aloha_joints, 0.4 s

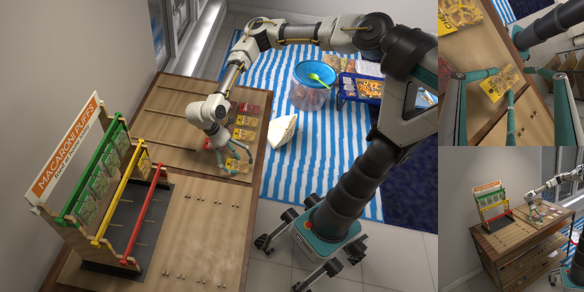R joints 40 65 -61 101 102 -85 -47, 363 -314 43, -40 42 -82, 34 90 29, 65, tips 0 -39 200, 34 19 200, -34 19 200. Torso joints 443. Base. Camera 844 189 1020, -37 -50 -79, -83 55 4
[0.695, 1.142, -1.067, 1.762, 1.773, -1.477, -0.817, 0.37, 0.000, -0.039, 0.200, 0.034, 0.019, 0.200, -0.034, 0.019, 0.200, 0.443, 0.000, 0.000, 0.000]

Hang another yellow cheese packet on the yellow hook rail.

[0.689, 1.135, -1.071, 1.753, 1.765, -1.469, -0.824, 0.32, 0.000, -0.035, 0.199, 0.030, 0.017, 0.199, -0.030, 0.017, 0.199, 0.443, 0.000, 0.000, 0.000]
